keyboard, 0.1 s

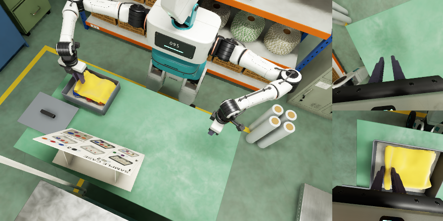R -385 1091 667, 0 100 0, 92 0 -38, 22. L 315 1039 376, 0 100 0, -54 0 -84, 24. Base. Camera 1171, 7 91 42, 100 -8 0

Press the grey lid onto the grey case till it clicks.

R> a5 w1 z24
